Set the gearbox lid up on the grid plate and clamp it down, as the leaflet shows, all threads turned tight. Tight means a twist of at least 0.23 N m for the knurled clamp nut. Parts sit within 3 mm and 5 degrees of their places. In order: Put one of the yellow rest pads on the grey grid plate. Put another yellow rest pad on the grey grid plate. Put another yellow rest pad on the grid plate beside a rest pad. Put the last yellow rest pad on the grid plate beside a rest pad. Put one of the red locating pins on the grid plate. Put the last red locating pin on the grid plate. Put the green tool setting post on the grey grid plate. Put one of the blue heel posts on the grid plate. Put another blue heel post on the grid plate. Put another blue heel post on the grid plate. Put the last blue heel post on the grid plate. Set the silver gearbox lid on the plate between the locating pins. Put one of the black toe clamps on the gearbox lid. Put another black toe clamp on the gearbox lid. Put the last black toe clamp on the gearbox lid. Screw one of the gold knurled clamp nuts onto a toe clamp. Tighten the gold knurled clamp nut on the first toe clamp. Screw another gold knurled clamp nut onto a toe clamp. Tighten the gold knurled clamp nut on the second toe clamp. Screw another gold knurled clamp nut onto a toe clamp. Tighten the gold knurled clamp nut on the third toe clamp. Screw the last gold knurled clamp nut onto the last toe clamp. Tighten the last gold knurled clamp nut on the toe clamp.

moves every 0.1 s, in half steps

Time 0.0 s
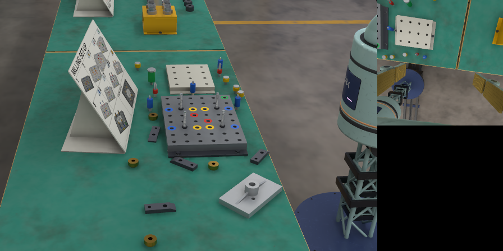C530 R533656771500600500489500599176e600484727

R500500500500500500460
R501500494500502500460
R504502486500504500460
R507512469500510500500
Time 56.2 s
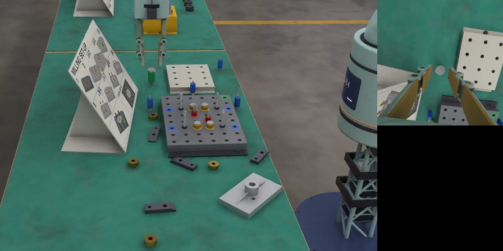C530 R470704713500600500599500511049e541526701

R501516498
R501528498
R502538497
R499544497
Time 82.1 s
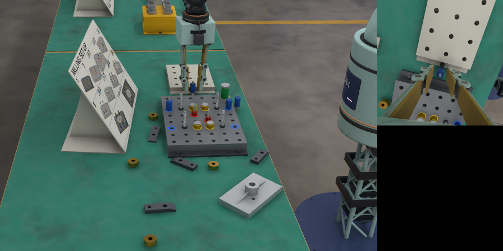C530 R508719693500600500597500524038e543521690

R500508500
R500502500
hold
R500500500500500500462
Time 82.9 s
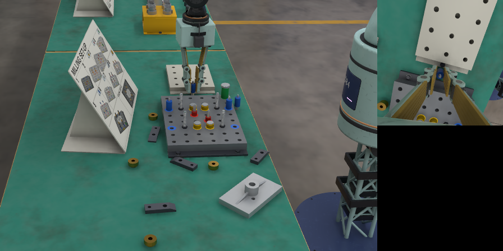C530 R508720693500600500597500524019e542522690

hold
hold
hold
R500488500
R501474498
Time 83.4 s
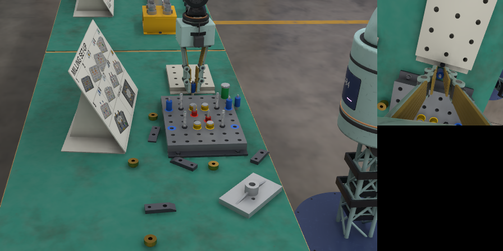C530 R508719693500600500597500524018e543522690

R500452493500496500500
R496438484500490500500
R493432464499480497500
R487438446499468497500
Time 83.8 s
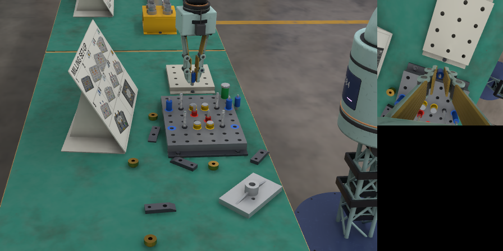C530 R508707689499600500595501532018e551512687

R485452435501462498500
R483462430500460500500
R481472426498458499500
R483478425498456499500
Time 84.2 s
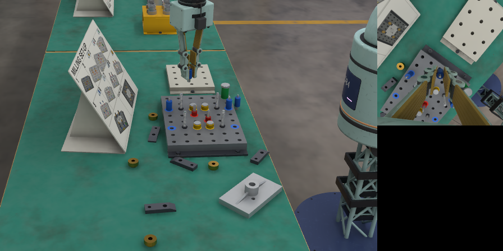C530 R504697674500600501580499560018e556507675

R483486425497456501500
R482488424497456501500
R482494424497456501500
R483498423498458499500
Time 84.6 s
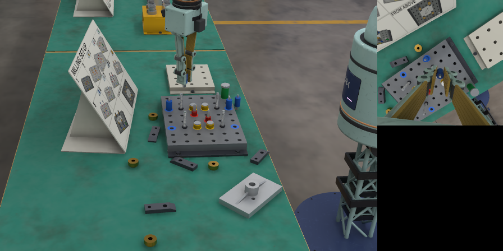C530 R500695657500600501555499583018e557507664

R483502423497458501500
R483506423497456501500
R483512425496458500500
R482518424497458501500
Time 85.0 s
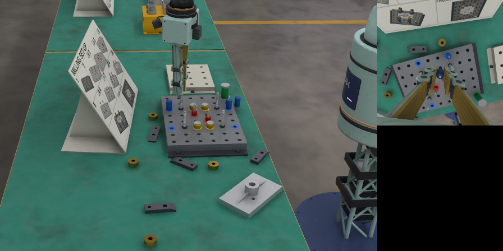C530 R497696642500600502528498596018e555511653

R483526425497458501500
R484534428497462501500
R487544444496468502500
R489548456496476502500
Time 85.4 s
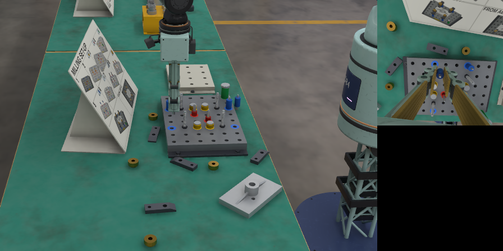C530 R493704625501600501495499600018e551519643

R494540475496486502500
R499528490
R501514498
hold
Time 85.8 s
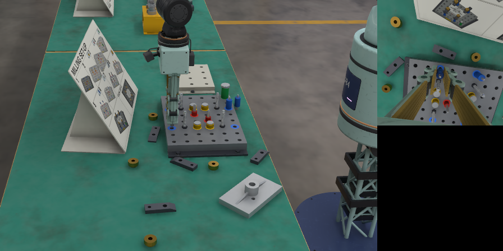C530 R492711621500600500489500599018e548524640

hold
hold
R499506502
R499512502
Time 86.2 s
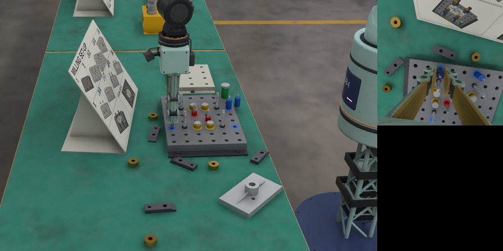C530 R492711621500600500489500599018e548524640

R499514502
R500514500
R500514500
R500516500
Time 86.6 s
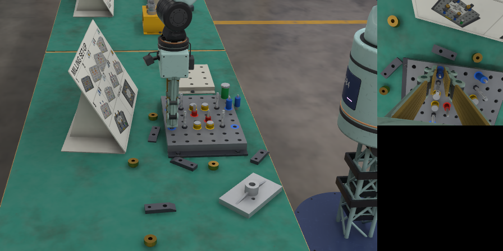C530 R492714621500600500489500599018e546526640

R500512500
R500508500
hold
hold
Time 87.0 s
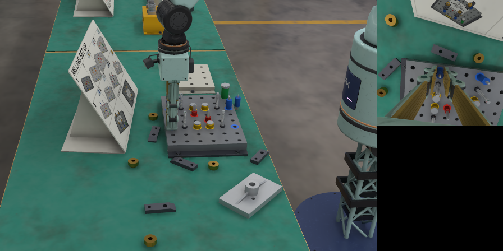C530 R492716621500600500489500599018e545528639

R500502500500500500513
hold
hold
hold
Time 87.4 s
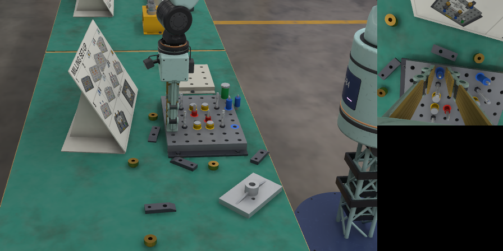C530 R492716621500600500489500599031e545528639

R500494500
R500484500
R500464500
R502444501
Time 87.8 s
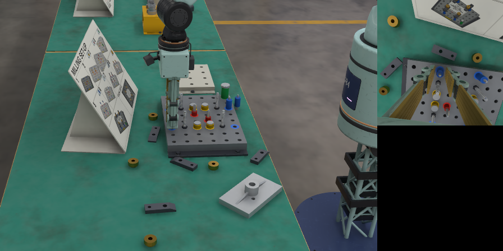C530 R492712621500600500489500599031e547525640

R508432507500500500503
R517428515
R534434529501498498500
R553444545
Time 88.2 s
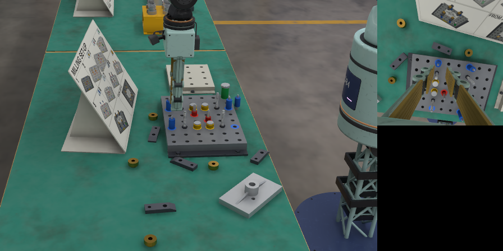C530 R496697625499600500488500599034e556512644

R564456556501498498500
R571470565
R576482568500498496500
R579492567
